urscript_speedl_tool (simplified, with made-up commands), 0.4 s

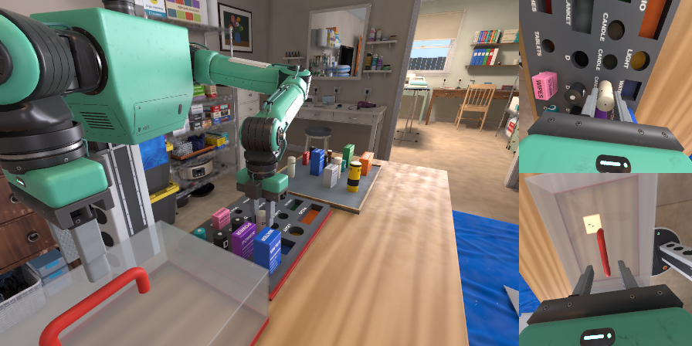R -203 199 225, 0 100 0, -85 0 53, 46. L 3 337 510, 0 100 0, 84 0 -54, 29. Camera 608, 0 39 92, 100 1 0

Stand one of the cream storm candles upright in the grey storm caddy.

right: speedl(in_tool([0.000, 0.000, 0.000, 0.00, 0.00, 0.00]), a=5)
right: rq_move(148)
left: speedl(in_tool([0.000, -0.001, 0.022, 0.00, 0.00, 0.00]), a=5)
left: rq_move(196)
